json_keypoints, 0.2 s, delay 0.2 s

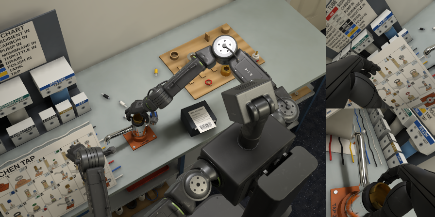R 492 110 136, -1 -2 -100, 81 58 -2, 59, tips 13 3 104, 20 75 105, 5 75 105, -8 34 53, -18 34 48. L 394 410 301, 0 0 -100, -100 0 0, 81, tips 13 10 103, 18 -89 104, 3 -90 105, -11 -90 102, -24 -88 86. Base. Camera -263 628 1597, 42 -36 -83, -65 -76 1
{"right": {"points": [492.8, 112.1, 256.1, 459.3, 86.9, 136.9, 523.7, 132.8, 135.3], "thumb": [12.8, 3.3, 104.4], "index": [20.3, 74.9, 105.2], "middle": [5.4, 75.1, 105.2], "ring": [-8.2, 34.1, 53.3], "little": [-18.4, 33.6, 47.5]}, "left": {"points": [394.3, 410.7, 420.9, 343.8, 410.4, 301.0, 444.4, 410.3, 300.8], "thumb": [12.6, 10.4, 103.3], "index": [17.7, -89.1, 104.2], "middle": [3.3, -89.5, 105.2], "ring": [-10.6, -90.1, 102.1], "little": [-23.6, -87.9, 85.7]}, "base": [0.0, 0.0, 0.000]}

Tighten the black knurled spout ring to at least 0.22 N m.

{"right": {"points": [493.1, 110.4, 257.7, 490.1, 70.3, 137.9, 495.0, 149.4, 137.5], "thumb": [12.8, 3.7, 104.4], "index": [20.4, 75.1, 105.2], "middle": [5.4, 75.3, 105.2], "ring": [-8.2, 34.2, 55.7], "little": [-17.5, 32.4, 50.1]}, "left": {"points": [394.5, 410.7, 421.0, 343.9, 410.4, 301.1, 444.5, 410.3, 300.9]}, "base": [0.0, 0.1, 0.000]}
